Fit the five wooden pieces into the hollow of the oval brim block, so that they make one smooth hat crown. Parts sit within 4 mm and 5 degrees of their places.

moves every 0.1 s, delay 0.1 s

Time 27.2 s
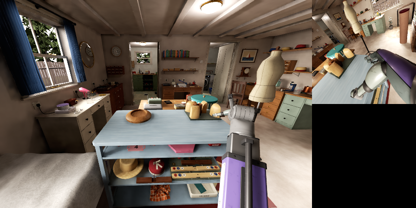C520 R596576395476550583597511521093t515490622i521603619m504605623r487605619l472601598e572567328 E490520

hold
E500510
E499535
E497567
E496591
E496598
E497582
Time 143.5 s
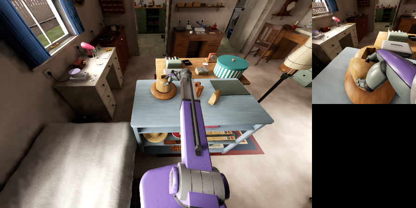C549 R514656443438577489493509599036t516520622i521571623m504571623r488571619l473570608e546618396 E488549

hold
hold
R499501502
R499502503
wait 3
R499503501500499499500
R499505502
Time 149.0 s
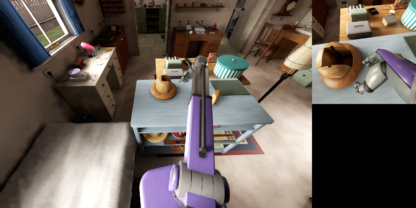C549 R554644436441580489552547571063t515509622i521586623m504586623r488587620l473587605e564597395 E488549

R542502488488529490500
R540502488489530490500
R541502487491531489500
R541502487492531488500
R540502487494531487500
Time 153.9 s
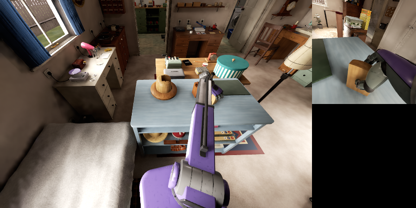C549 R628666418537591521562494421045t516516622i520576623m504577623r487575619l473573608e581624403 E488549

R499480501
R499490501
hold
hold
Rt500524494
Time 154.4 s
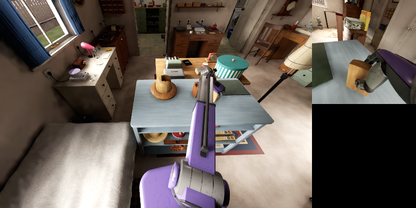C549 R628661418537591521561494421045t516516622i520576623m504577623r487575619l473572608e581619403 E488549

R498496501
R498480501
R498462501
R494447502500499500500
R487443505500497500500
R471452512500493500500
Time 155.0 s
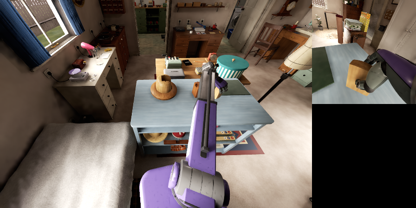C549 R627645418536591522562494422045t515516622i520576623m504577623r487575619l473572608e579602404 E488549

R456467518500489499500
R445482523500486499500
R441492524499484500500
R440497525499484500500t499525493i500486498
R439497525500484500500
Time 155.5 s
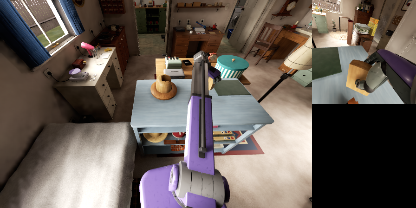C549 R603632428531591528578493438045t515516622i520576623m504577623r487575619l473572608e555595405 E488549

R440497525500485500500
R440498524500485501500
R440498525500484501500
R440497525500484500500
R440497525499484500500t502524494r501496500
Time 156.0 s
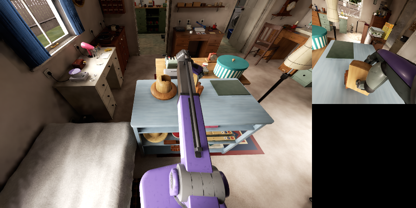C549 R572631441522591535592493461045t514516622i521576623m504577623r487576619l473572608e530593407 E488549

R441497524500485500500
R441497524500485501500
R440497525500484501500
R443498524500485500500
R448499522500486500500
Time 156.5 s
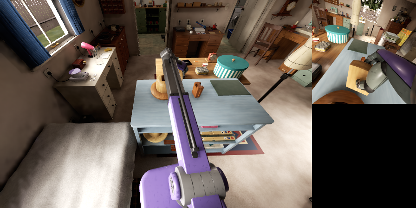C549 R542629454512591539599493487045t514516622i521576623m504577623r488576620l473572608e508592410 E488549

R460502516500489500500
R476505510500493501500
R489507505
R496506502
hold
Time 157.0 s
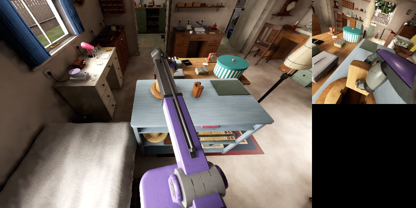C549 R527631460506591540600493501045t514516622i521576623m504577623r488576620l473572608e500594412 E488549

hold
hold
R499501501499501500500
R500503502499502501500
R500504503499502501500
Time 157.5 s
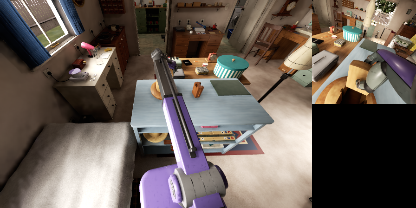C549 R528632460506592540600494499045t514516622i521576623m504577623r488576620l473572608e501594413 E488549

R499505502
R499505501
R499505500
R499505501
R498506501
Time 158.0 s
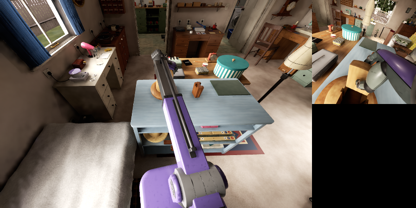C549 R528635460506592539600494499045t514516622i521576623m504577623r488576620l473572608e501596413 E488549

R498506501
R499506500
R499506500
R499506500
R499504501t503524494m501491498r500495499
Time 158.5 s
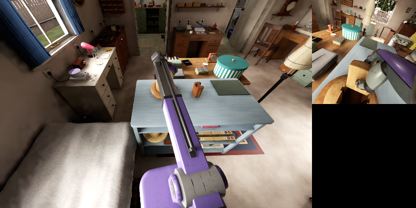C549 R528638460506592539600494499045t514516622i521576623m504577623r488576620l473572608e501599413 E488549

R499502501
hold
hold
hold
R498511500
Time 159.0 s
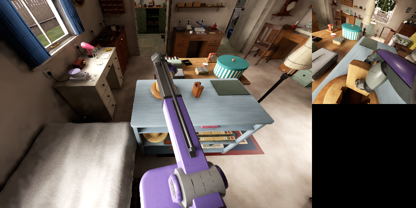C549 R528638460506592539600494499045t516516622i521576623m504577623r487575619l473572608e501599414 E488549

R498523500
R499529500t500525494r500497499
R499528500500499499500
R499526499
R498526499
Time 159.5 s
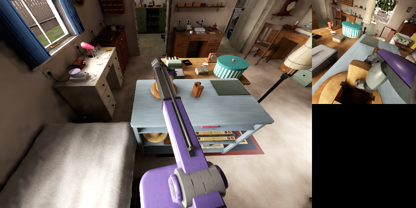C549 R528651460506592539600493499045t515516622i521576623m504577623r487575619l473572608e501611413 E488549

R499523500
R499522501
R499522501
R499521500
R500515500
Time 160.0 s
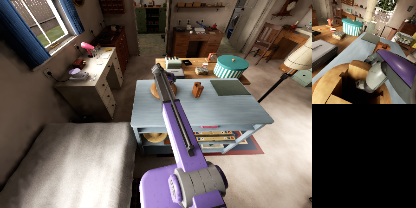C549 R528663460506592539600493499045t515516622i521576623m504577623r487575619l473572608e501621413 E488549

R500507500
R500503500
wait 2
R499501501t500519496i500490499m500494498r500498500
Rt500507499i500497500m500498500r500499500
Rt500499500i500501500m500501500r500501500
Rl500501500
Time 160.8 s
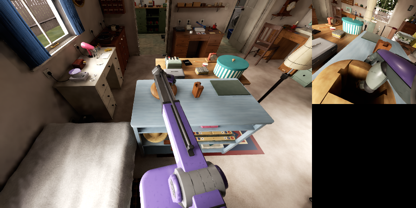C549 R528665460506592539600493499049t515514622i521578623m504578623r487576619l473573608e501622413 E488549

Rt500499500i500501500m500501500r500501500l500502500
Rm500501500r500501500
Rt500497500i500503500m500503500r500503500l500504500
Rt500495500i500505500m500505500r500507500l500508499
Rt500497500l500509498
Rt500499500
R499499500t500502500l500504499
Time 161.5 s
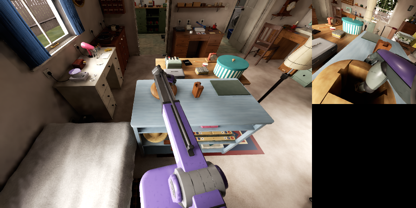C549 R528665460506592539600493499058t515510622i521583623m504583623r487583619l473583606e501622413 E488549

R498489498
R498478496
R497470494
R498468493
R497468493
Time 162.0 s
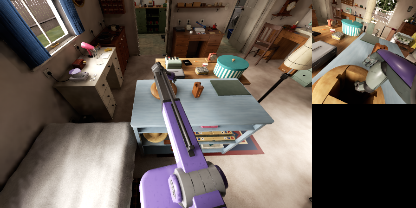C549 R528653457506592540600493499056t515512622i521583623m504584623r487583619l473585606e501613410 E488549

R498473494
R498483497
hold
hold
hold
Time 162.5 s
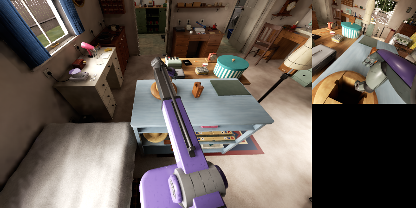C549 R528646456506592539600493499056t515512622i521583623m504584623r487583619l473585606e501606408 E488549

Rt500499500i500501500m500499500
Rt500495500i499506499m500489497r500495500l500499500
Rt500487501i497513498m500476489r501479495l501486501
Rt500482500i495517496m501464479r503458477l505464494
Rt500484499i496514496m502467473r503458468l508455477
Rt500490499r503473470l507465468
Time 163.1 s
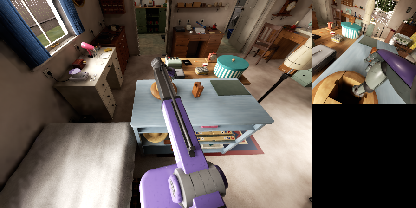C549 R528646456506592539600493499064t515494622i517600619m505547603r489543600l477550600e501606408 E488549

Rl504484474
Rm500495492r501497493l502496488
Rm500497493r501499497l502499497
R503501501495496500500t500504500i499497501r501498494l502499496
R510501500487488501500t500508500i499494502l501499496
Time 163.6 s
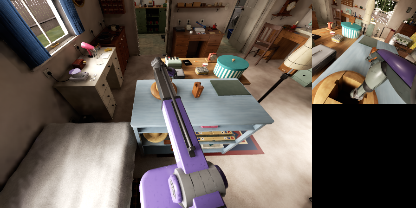C549 R529646455505593535600494504062t515492622i515602619m506536587r492532580l482533573e501606409 E488549

R516502500481482503500t500510500i499492503
R518502500478479503500t500511500i500492502
R518502500478477503500t500511500
R519502500478476503500t500511500i500494501
R519503499479476504500t500510500i500495501
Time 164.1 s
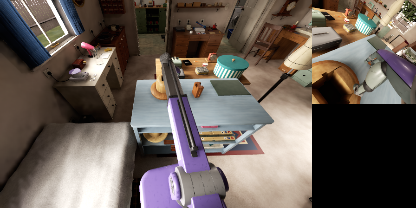C549 R537647454493600501592506538042t515507622i515592621m506536587r492531578l482532571e517599415 E488549

R518503499481475505500t500507500i500493502
R518503499483474506500t500506500i500491501
R518504498484473506500i500490501
R517504498486472506500t500504500i500489500
R517503498488471507500t500504500i500489500
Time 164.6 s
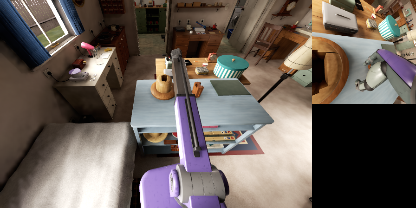C549 R547648451491594467564530570026t515516622i515578623m506536587r492531578l482532571e534596421 E488549

R518503498490471507500t500505500i500492500
R518503498491471507500t500506500i500497500
R517504497492470508500t500498500i500498500
R517504496494470508500t500504499i500491499m500499499r500500499l501500499
R517503496497469508500t500501500i500499500m501500500r499500500l501500500
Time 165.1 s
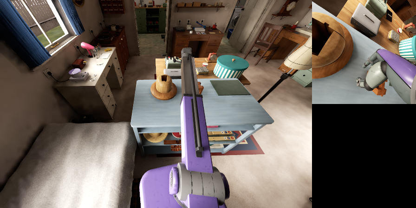C549 R557649449501587451516548586017t515521622i515569623m506536586r492531578l482532571e551596424 E488549

R516503496499470508500t500502500i499500500m500500501
R517503495501469507500t500503500i500504500
R517503495504469506500i500502500
R517502494508470505500t500502500
R517502493511471504500
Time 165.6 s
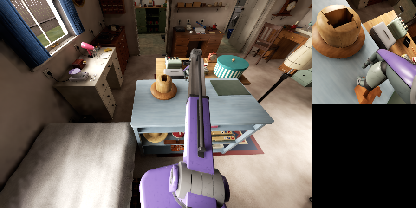C549 R566650446516590460464543583013t515525622i515570623m506536587r491531578l482532571e565597421 E488549

R517502493513472503500m500500499
R517502493515472502500
R518502493516472501500
R519503492515472501500
R518503493515472500500
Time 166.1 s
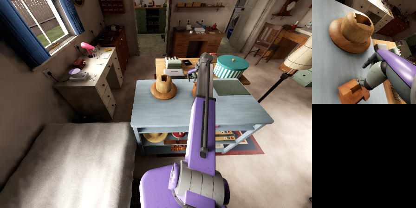C549 R576651443524597495425522563013t515525622i515570623m506536587r491531578l482532571e578600408 E488549

R518503493515472500500
R519503493515471500500
R520504493514471501500
R519504493514472501500
R519504493514472502500
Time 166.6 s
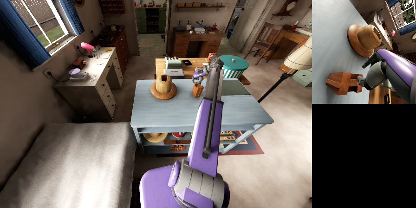C549 R587653440514593535402508518013t515525622i515570623m506536587r491531578l482532571e594605400 E488549

R518503494513473502500
R517503496511475501500
R512503497508481501500
hold
hold
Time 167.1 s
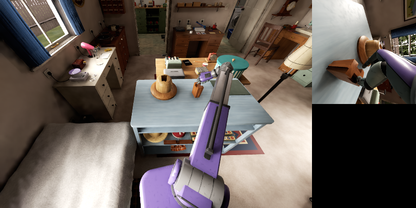C549 R592653439498586550401505488013t515525622i515570623m506536587r491531578l482532571e607609399 E488549

hold
R499500501500500499500
R499501501
R499508503
R498514504
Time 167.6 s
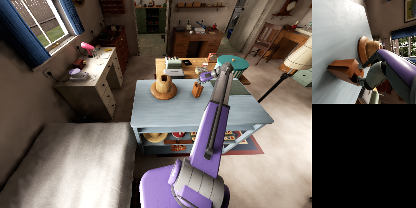C549 R593654439499586550401506487013t515525622i515570623m506536587r491531578l482532571e607609399 E488549

R498517505
R499515505
R499510503
hold
hold
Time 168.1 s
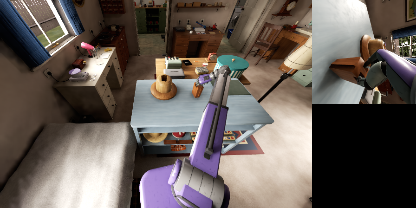C549 R592660440499586550401506488013t515525622i515570623m506536587r491531578l482532571e607614400 E488549

R499500501
hold
Rt500504500i500498500
Rt500505500i500496500
Rt500505500i500496500
Rt499505500i500495500
Rt500504500i501495499
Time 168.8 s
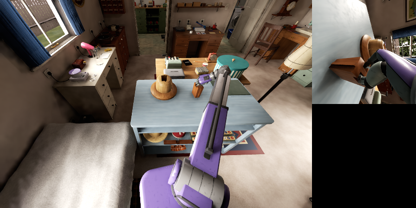C549 R592660441499586550401506488005t515530622i515565623m506536587r491531578l482532571e607614400 E488549

Rt500504500i501495499
Rt500502500i500498500
Rt501504498r500500499l501500500
Rt501510496i501493498m500499496r501499496l501499497
Rt502514494i502487497m500498496l502499496
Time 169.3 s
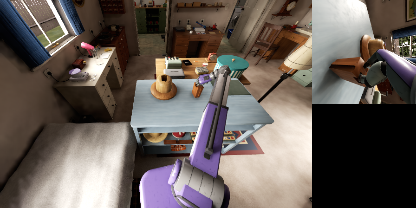C549 R592660441499586550401506488001t515534621i516563622m506536586r491531578l482532570e607614400 E488549

R499495501t501513495m500498496r500499496
R498485501t501512496m501498496r500499496l502500496
R498478500t501512496i502486497m501498496r500499496l501499496
R498475500t500513496i502485496m500499496r500499496l501499496
R499480500m500499496r500499496l501499496
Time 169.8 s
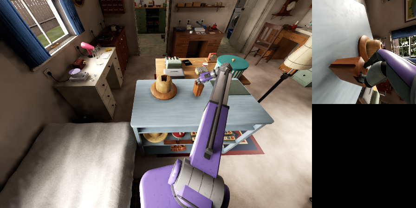C549 R592652440499586550401506488000t516534621i516562622m507533579r492529572l483530563e607608400 E488549

R499490501t501514495m500499496r500499496l501500496
Rt501515495m500499496r500499496
Rm500499496r500499496
Rm500500496r500500496l500501498
R498497501
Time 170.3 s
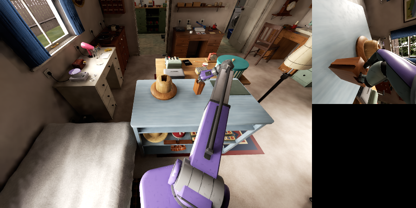C549 R592650441499586550401506488000t515534622i516562622m507532573r492528567l484530558e607605400 E488549

R496482501
R491467502t501514495m500500498r500500497
R475463506500501500500
R458468510500502500500
R446474513500503500500
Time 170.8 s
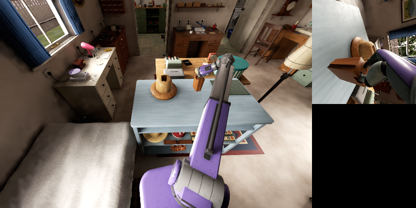C549 R583636443500586550401506489000t515534622i516562622m507532570r492528564l483531557e598594402 E488549

R443479513500503500500
R442481513500503501500
R442481513500503501500
R442482514501503501500
R442482513501503501500
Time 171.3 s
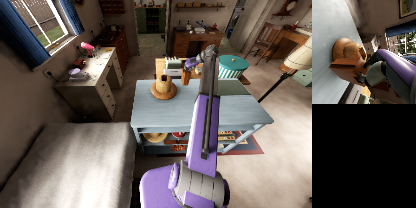C549 R554626449502587550400506495000t515534622i516562622m507532570r492528564l483531557e572585406 E488549

R442481513501503501500
R442481513500503500500
R441481514500503500500
R442483513501503501500
R450494511501502501500
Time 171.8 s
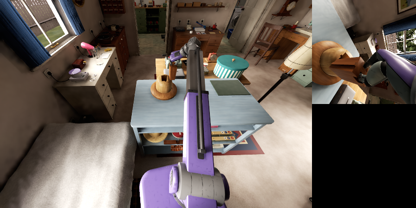C549 R525617456505586550400505500000t515534622i516562622m507532570r492528564l483531557e547577410 E488549

R461505509
R477512506500501501500
R490513502
R498509500
hold
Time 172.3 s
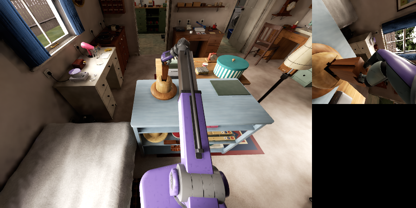C549 R515621458505586550400504502000t515534622i516562622m507532570r492528564l483531557e538581412 E488549

hold
hold
R500500500501500499500
R500502500503500499500
R500503500
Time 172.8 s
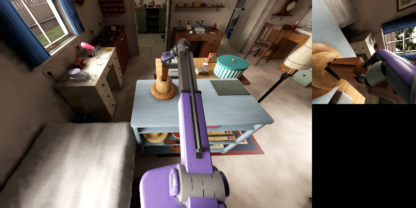C549 R515621458505585552400505502000t515534622i516562622m507532570r492528564l483531557e538581411 E488549

R499504500
R499504501
R499505501
hold
R499502500
